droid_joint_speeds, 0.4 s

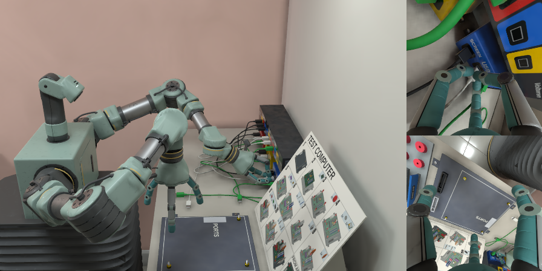R joints 123 53 -89 111 -113 138 101, 388 -272 164, 0 0 -100, 0 100 0, 142, tips 0 -82 147, 71 41 147, -71 41 147. L joints 112 22 -125 95 -153 63 84, 712 124 30, 83 1 -56, 56 2 83, 5, tips 0 6 141, 13 -2 144, -13 -2 144. Torso joints 163. Base. Camera 446 -1233 805, 2 91 -41, 100 -2 0

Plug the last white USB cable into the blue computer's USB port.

[0.00, 0.00, 0.00, -0.01, 0.00, 0.00, 0.00, 0.00, 0.000, 0.000, 0.000, 0.000, 0.000, 0.000, 0.000, 0.000, 0.000, -0.03, -0.02, 0.02, -0.10, 0.05, -0.06, -0.05, 0.93, 0.000, 0.000, 0.000, 0.000, 0.000, 0.000, 0.000, 0.000, 0.000, 0.000, 0.000, 0.000, 0.000]
